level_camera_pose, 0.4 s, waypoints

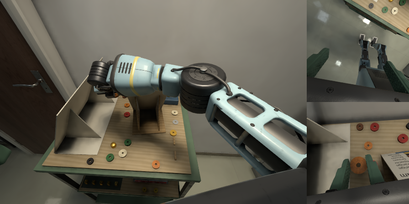R -188 386 479, -8 82 57, 99 0 15, 31. L -276 173 66, 0 100 0, 98 0 21, 110. Base. Head -12 43. Camera 561, 0 68 73, 100 0 0
R453596370492582557599500515031 L431543267500600500598500521110 B500500500 E500500

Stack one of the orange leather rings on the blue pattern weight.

R488587388490581558598499517028
